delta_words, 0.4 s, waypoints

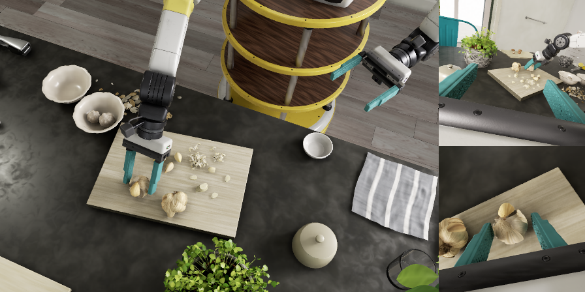R -187 905 418, -23 80 -55, -91 3 42, 63. L 350 746 608, -82 7 -57, -57 1 82, 110. Camera 951, 2 86 51, 100 -2 0

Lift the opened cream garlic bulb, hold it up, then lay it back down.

R up 1 near 1 close 24 L right 0 tipaway 0
